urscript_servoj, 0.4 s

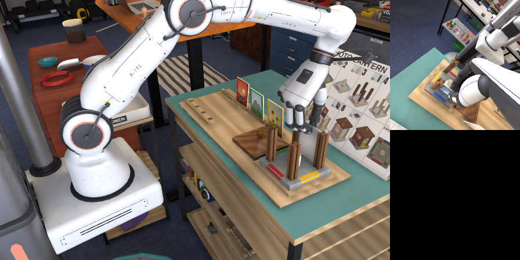R joints 15 43 66 -46 118 127, 631 -190 149, 19 0 -98, -98 1 -19, 0, tips 21 50 177, 28 69 171, 7 67 170, -14 61 79, -31 60 72. Torso joints 529. Base. Camera -48 -730 688, 41 74 -54, 85 -53 -7
servoj([0.2558, 0.7582, 1.1443, -0.8001, 2.0653, 2.2138])
rq_move(255)
set_thumb([0.021, 0.050, 0.177])
set_index([0.028, 0.069, 0.171])
set_middle([0.007, 0.067, 0.170])
set_ring([-0.014, 0.061, 0.079])
set_little([-0.031, 0.060, 0.072])
set_torso([0.529])
set_base([0.000, 0.000, 0.0000])

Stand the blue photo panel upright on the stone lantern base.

servoj([0.2561, 0.7595, 1.1490, -0.7930, 2.0536, 2.2197])
set_thumb([0.024, 0.053, 0.173])
set_index([0.028, 0.065, 0.170])
set_middle([0.007, 0.065, 0.168])
set_ring([-0.015, 0.061, 0.079])
set_base([0.000, 0.000, 0.0001])
